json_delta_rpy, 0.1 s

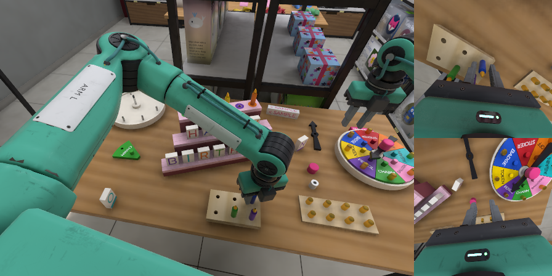R 670 -251 980, 0 -1 -100, 10 -100 0, 30. L 417 -24 850, 1 2 -100, 50 -87 -1, 30. Base. Camera 131 23 1388, 64 21 -74, 31 -95 0

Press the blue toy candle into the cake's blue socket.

{"left": {"position": {"x": -0.1, "y": 0.0, "z": 0.0}, "rotation": {"roll": -0.1, "pitch": -0.3, "yaw": 0.0}, "grip": 0.00}}
